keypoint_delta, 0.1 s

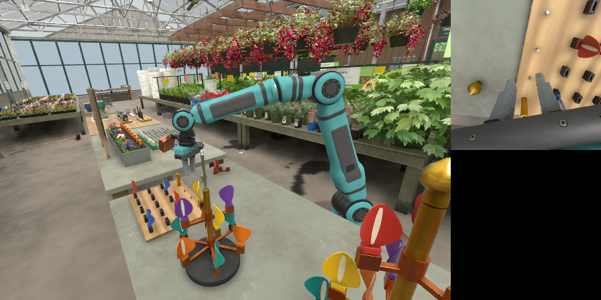R -173 385 789, -2 100 -2, -52 -3 -85, 29. Base. Camera 509, -2 35 94, 100 5 0

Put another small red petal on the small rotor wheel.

R475499441508501488482498511 B500500500
